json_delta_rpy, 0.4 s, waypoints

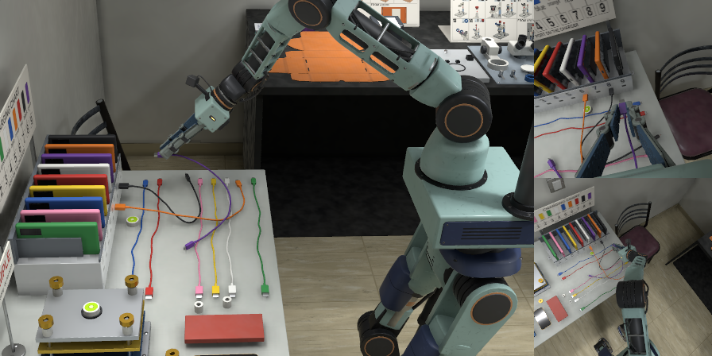R 635 -309 130, 71 1 -71, 3 -100 1, 15. Base. Camera 532 1285 1041, -8 -84 -53, -100 7 4

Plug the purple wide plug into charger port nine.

{"arm": {"position": {"x": 48.8, "y": -7.1, "z": -52.0}, "rotation": {"roll": 0.0, "pitch": -0.2, "yaw": 0.1}, "grip": 0.00}}
